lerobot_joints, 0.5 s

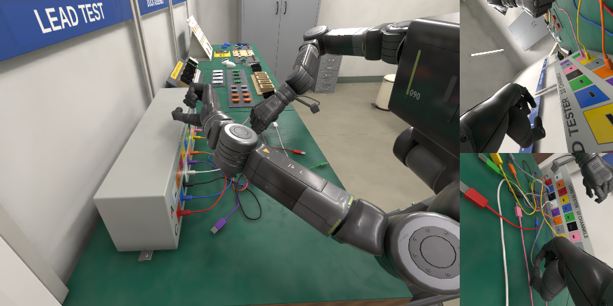R joints 81 67 -98 131 25 -54 35, 454 -225 9, 35 -27 -90, 72 69 7, 0, tips 17 35 106, 20 48 107, 7 45 63, -10 43 56, -22 42 51. L joints 63 21 -51 76 -46 24 24, 676 -33 207, 89 -45 2, 45 87 -22, 10, tips 17 -29 106, 17 -65 108, 6 -43 75, -10 -40 66, -21 -39 60. Torso joints 220. Base. Camera 569 512 431, -2 -83 -56, -100 4 -2
{"right_j1.pos": 81.3, "right_j2.pos": 66.6, "right_j3.pos": -97.5, "right_j4.pos": 130.9, "right_j5.pos": 25.4, "right_j6.pos": -53.6, "right_j7.pos": 35.0, "right_grip.pos": 0, "right_thumb_x.pos": 16.5, "right_thumb_y.pos": 35.4, "right_thumb_z.pos": 105.8, "right_index_x.pos": 19.8, "right_index_y.pos": 48.1, "right_index_z.pos": 107.4, "right_middle_x.pos": 6.8, "right_middle_y.pos": 44.9, "right_middle_z.pos": 62.6, "right_ring_x.pos": -10.0, "right_ring_y.pos": 42.5, "right_ring_z.pos": 55.9, "right_little_x.pos": -21.9, "right_little_y.pos": 41.9, "right_little_z.pos": 50.8, "left_j1.pos": 63.2, "left_j2.pos": 21.1, "left_j3.pos": -51.1, "left_j4.pos": 76.0, "left_j5.pos": -46.5, "left_j6.pos": 23.9, "left_j7.pos": 23.7, "left_grip.pos": 10, "left_thumb_x.pos": 17.3, "left_thumb_y.pos": -29.5, "left_thumb_z.pos": 106.3, "left_index_x.pos": 17.4, "left_index_y.pos": -65.2, "left_index_z.pos": 108.4, "left_middle_x.pos": 6.4, "left_middle_y.pos": -43.1, "left_middle_z.pos": 74.6, "left_ring_x.pos": -10.0, "left_ring_y.pos": -40.1, "left_ring_z.pos": 66.2, "left_little_x.pos": -21.1, "left_little_y.pos": -38.6, "left_little_z.pos": 60.0, "t1.pos": 220.2, "forward.pos": 0.0, "left.pos": 0.0, "turn_left.pos": 0.0}

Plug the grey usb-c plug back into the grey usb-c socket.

{"right_j1.pos": 83.1, "right_j2.pos": 66.9, "right_j3.pos": -97.7, "right_j4.pos": 131.5, "right_j5.pos": 27.3, "right_j6.pos": -54.2, "right_j7.pos": 34.4, "right_grip.pos": 0, "right_thumb_x.pos": 18.6, "right_thumb_y.pos": 41.9, "right_thumb_z.pos": 102.5, "right_index_x.pos": 21.1, "right_index_y.pos": 40.8, "right_index_z.pos": 102.0, "right_middle_x.pos": 6.8, "right_middle_y.pos": 45.0, "right_middle_z.pos": 62.5, "right_ring_x.pos": -10.1, "right_ring_y.pos": 43.7, "right_ring_z.pos": 55.5, "right_little_x.pos": -21.5, "right_little_y.pos": 41.9, "right_little_z.pos": 50.8, "left_j1.pos": 63.1, "left_j2.pos": 21.0, "left_j3.pos": -51.0, "left_j4.pos": 75.9, "left_j5.pos": -46.5, "left_j6.pos": 24.0, "left_j7.pos": 23.5, "left_grip.pos": 10, "left_thumb_x.pos": 17.3, "left_thumb_y.pos": -29.4, "left_thumb_z.pos": 106.3, "left_index_x.pos": 17.3, "left_index_y.pos": -65.1, "left_index_z.pos": 108.3, "left_middle_x.pos": 6.4, "left_middle_y.pos": -43.2, "left_middle_z.pos": 74.8, "left_ring_x.pos": -10.0, "left_ring_y.pos": -40.2, "left_ring_z.pos": 65.9, "left_little_x.pos": -20.7, "left_little_y.pos": -38.6, "left_little_z.pos": 60.0, "t1.pos": 220.7, "forward.pos": -0.2, "left.pos": 0.0, "turn_left.pos": 0.0}
